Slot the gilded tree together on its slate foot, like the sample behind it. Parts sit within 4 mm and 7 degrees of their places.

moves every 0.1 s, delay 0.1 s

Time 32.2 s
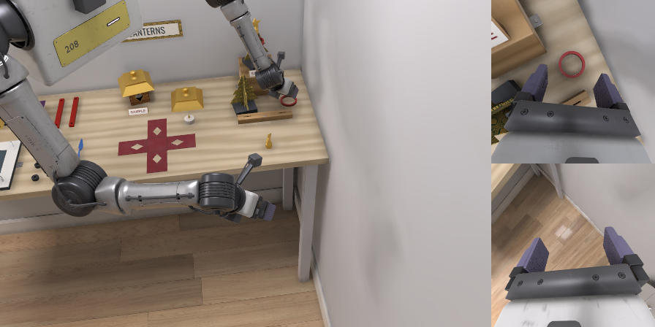C546 R494744449538581545586488450094e398718445 L523799631533576555586500449079e472692625

L504507505500503500500
hold
L500501501
hold
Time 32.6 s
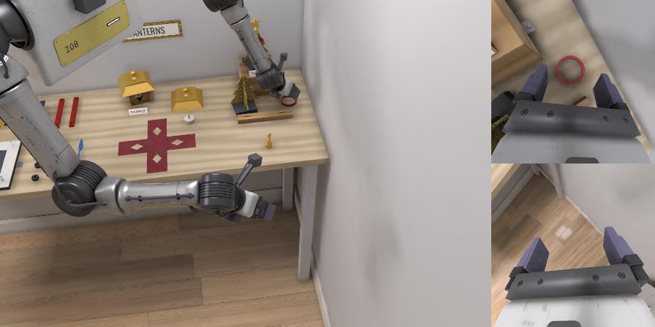C546 R494744449537581545586488450094e398718445 L525801633536576554584500445079e472694623

hold
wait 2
L503508504
L506516509
L508521512
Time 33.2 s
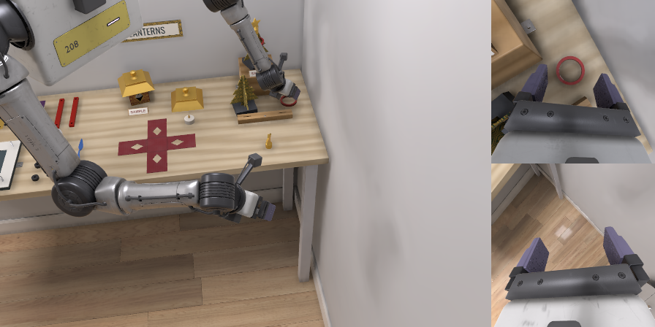C546 R494744449538581545586488450094e398718445 L525802634536576554584499445079e472695622

L508521512501501500500
L506518509
L504514505
L502507503
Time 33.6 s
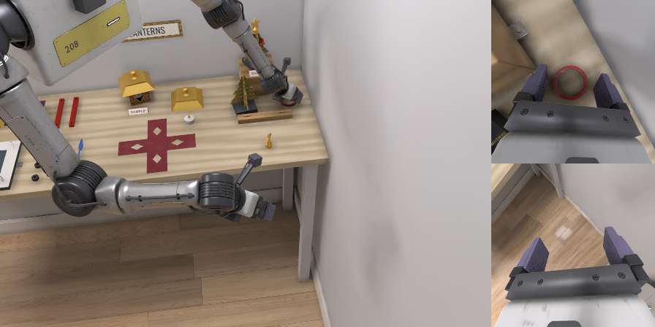C546 R494744449538581545586488450094e398718445 L528810639536576554583500445079e473704611

hold
L500500500
L500500500500500500460
L500501499500500500460
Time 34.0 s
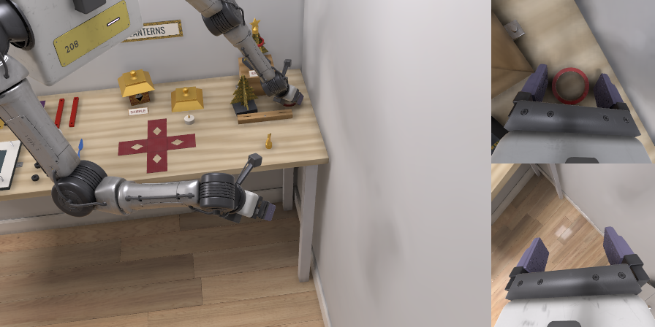C546 R494744449537581545586488450094e398718445 L529812639536576554583500445079e473706608

L500500500500500500460
hold
L500500500500500500460
L500500500500500500460
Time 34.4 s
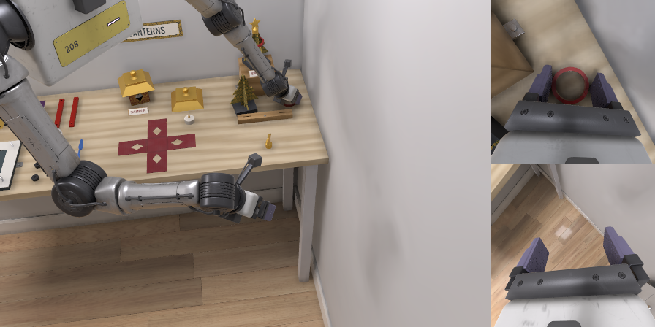C546 R494744449537581545586488450094e398718445 L529812639536576554583500445061e473706608

L500500500500500500490
L500500500500500500490
L500500500500500500490
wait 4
L499488500500499500500
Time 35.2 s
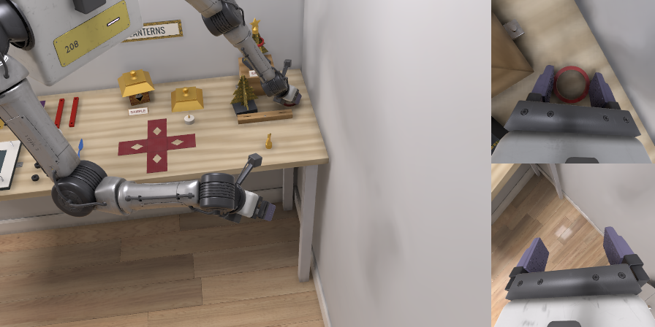C546 R494744449537581545586488450094e398718445 L529812639536576554583500445060e473706608

L497474500
L492460501500498500500
L485455499499497500500
L477452496499496500500
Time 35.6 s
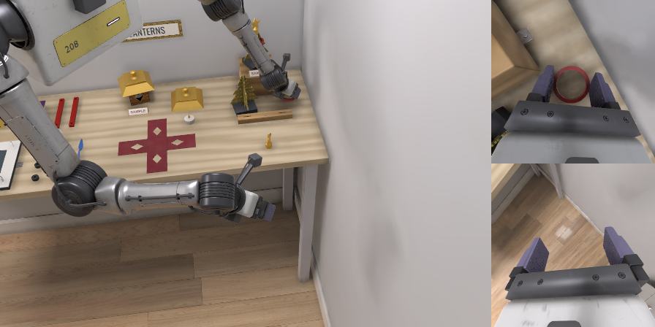C546 R495744449537581545586488450094e398718445 L527803639535576555584500446060e472697620

L470451494500496500500
L463454493
L458458492500497501500
L454463491500496501500
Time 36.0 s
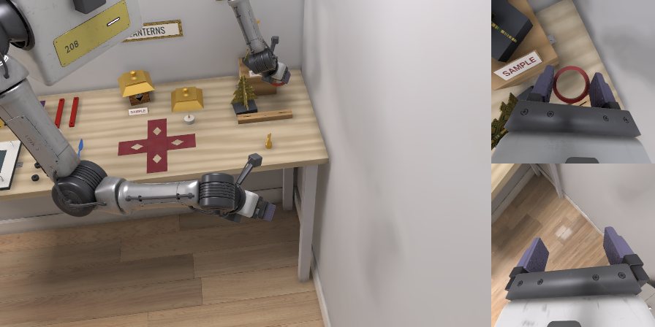C546 R495744449538581545586488450094e398718445 L516784636533576556586499450060e474676636

L451467490500496500500
L450476490501496500500
L451486491501496500500
L463498493
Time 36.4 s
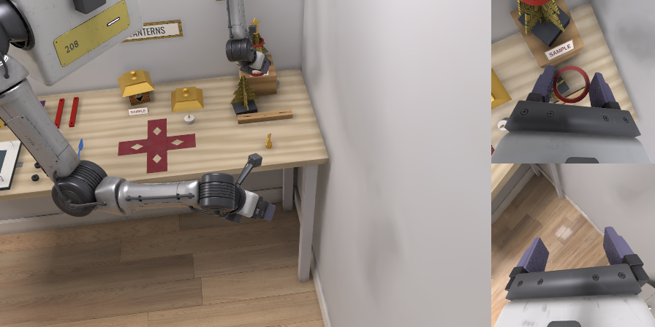C546 R494744449538581545586488450094e398718445 L497771632530576557589499454060e476662641

L478508496500498500500
L492510499
L497506499
L499502500
